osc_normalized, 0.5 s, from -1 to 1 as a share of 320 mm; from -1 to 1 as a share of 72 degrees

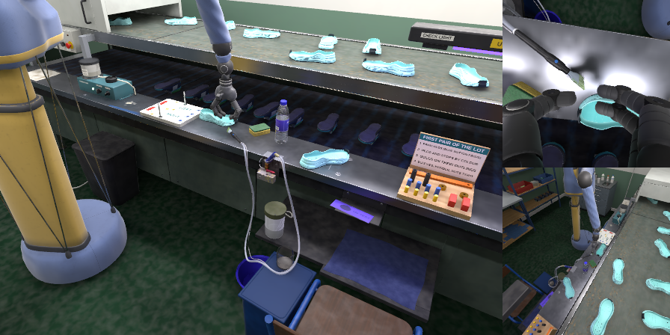R 184 -905 822, 0 1 -100, 41 91 1, 31, tips 0 -27 158, 15 26 159, -15 26 160. Base. Camera -1387 -1118 1562, 83 4 -55, 6 -100 1

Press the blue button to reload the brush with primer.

[-0.145, -0.102, -0.001, 0.000, -0.004, 0.501, 0.59, 0.000, 0.000, 0.000, 0.000, 0.000, 0.000, 0.000, 0.000, 0.000, 0.000, 0.000, 0.000]
